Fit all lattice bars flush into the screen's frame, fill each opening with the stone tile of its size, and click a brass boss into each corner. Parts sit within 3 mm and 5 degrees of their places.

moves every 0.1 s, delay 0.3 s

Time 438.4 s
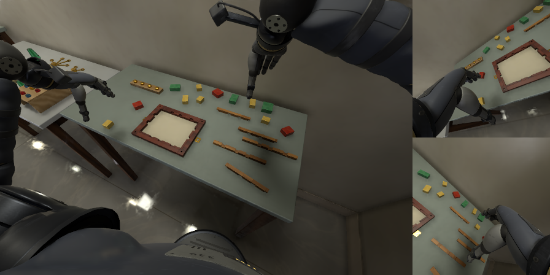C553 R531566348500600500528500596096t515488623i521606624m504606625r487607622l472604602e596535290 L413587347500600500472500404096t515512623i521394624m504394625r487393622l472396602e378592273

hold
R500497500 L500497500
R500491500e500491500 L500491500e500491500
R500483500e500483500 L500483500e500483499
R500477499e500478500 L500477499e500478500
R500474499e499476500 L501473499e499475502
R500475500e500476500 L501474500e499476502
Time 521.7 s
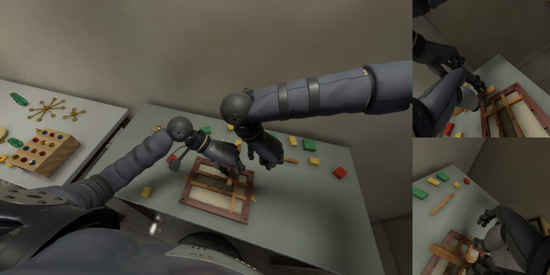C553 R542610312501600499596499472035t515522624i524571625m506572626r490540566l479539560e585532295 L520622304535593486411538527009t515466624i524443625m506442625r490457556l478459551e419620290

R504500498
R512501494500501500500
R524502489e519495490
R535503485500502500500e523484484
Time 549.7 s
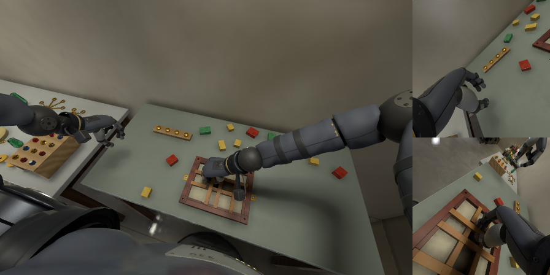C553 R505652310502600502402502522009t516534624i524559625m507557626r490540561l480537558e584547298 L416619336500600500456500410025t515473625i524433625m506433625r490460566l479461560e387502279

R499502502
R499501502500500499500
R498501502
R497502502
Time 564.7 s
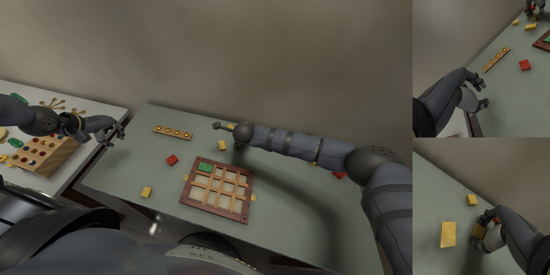C553 R536653359500600500537500593036t515520624i524570626m506572625r490541566l479539560e590580290 L416619336500600500456500410025t515473625i524433625m506433625r490460566l479461560e387502279

Rt501511498i499494498m500496498l500500499
Rt502522495i498490497m500493497r500500497l501500498
Rt503531490i498486495m500489495l501500497
R500499500r500500497
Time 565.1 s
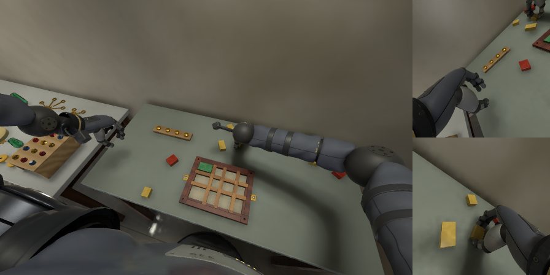C553 R536653359500600500538500593033t515520625i524567626m506568625r490541566l478539559e590580290 L416619336500600500456500410025t515473625i524433625m506433625r490460566l479461560e387502279

R500492500i498484495m500487495r500500497l501501497
R500484498500499500500t502528491
R500476491r500500497l500500498
R500471480500498500500r500501497l500500498
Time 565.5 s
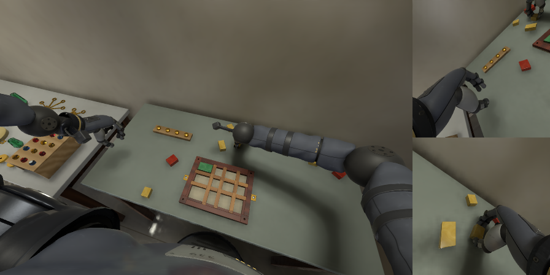C553 R536652358500600500538500593030t515523624i524568625m506568625r490540562l479539556e590580290 L416619336500600500456500410025t515473625i524433625m506433625r490460566l479461560e387502279

R500475463500497500500
R500484448500497500500r500501497l500501498
R500493440499497500500e523503483
R501499440499497500500
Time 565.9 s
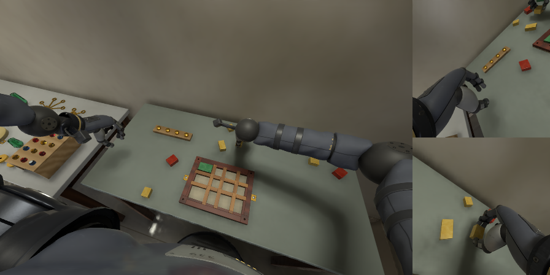C553 R536642350500600500535500594030t515523624i524567625m507568625r490541559l479540553e598574288 L416619336500600500456500410025t515473625i524433625m506433625r490460566l479461560e387502279

R501504445r500501499l500501499
R500507453499498500500
R499513466499498500500
R500516479
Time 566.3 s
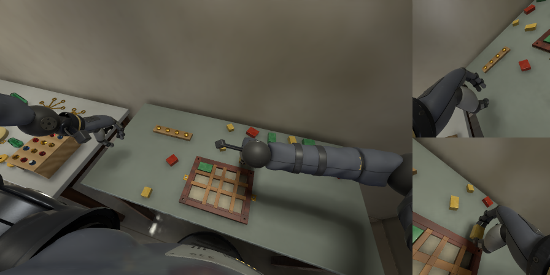C553 R537640325500600500531500595030t515523624i524567625m507568625r490542557l478541552e606576281 L416619336500600500456500410025t515473625i524433625m506433625r490460566l479461560e387502279

R500512490
hold
hold
hold
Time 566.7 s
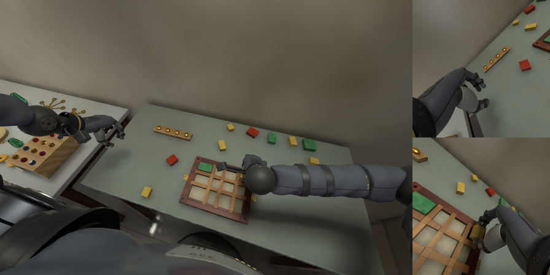C553 R537645314500600500529500596030t515523624i524567625m507568625r490542556l478541551e608580278 L416619336500600500456500410025t515473625i524433625m506433625r490460566l479461560e387502279

R501501500499500503500
R502503501497502507500
R502504501497503509500
R502503501497503509500
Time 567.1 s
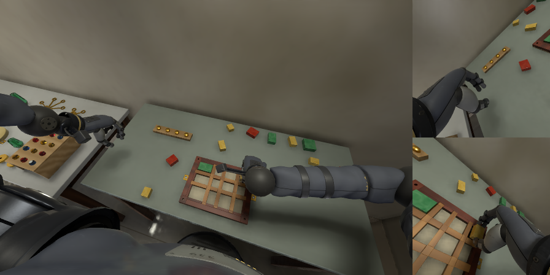C553 R537646314498600499529501596030t515523624i524567625m507568625r490542556l478541551e609580277 L416619336500600500456500410025t515473625i524433625m506433625r490460566l479461560e387502279

R501504500
R501504501
R502503502500500501500
R503501502
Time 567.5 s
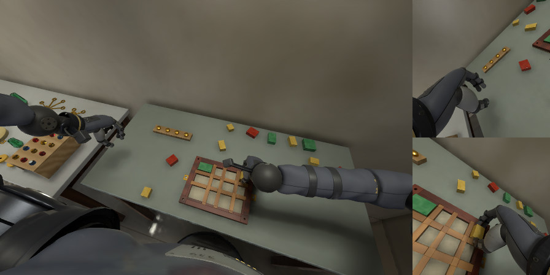C553 R537648315487599495532509594030t515523624i524567625m507568625r490542556l478541551e612581273 L416619336500600500456500410025t515473625i524433625m506433625r490460566l479461560e387502279

R503501501501500499500
R500503500501500496500
R497506498503500492500t504529491m499487495r499501499l500501500
R495507498505499488500
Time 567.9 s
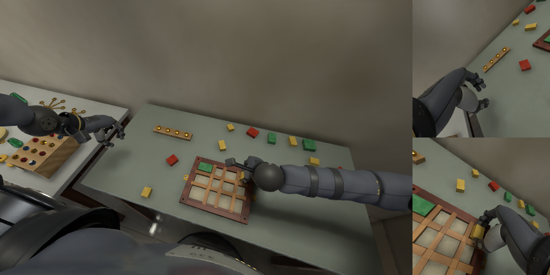C553 R538649315486599495532509594030t515523624i524567625m507568625r490542556l478541551e612581273 L416619336500600500456500410025t515473625i524433625m506433625r490460566l479461560e387502279

R496504499504499491500
R498501499
hold
hold
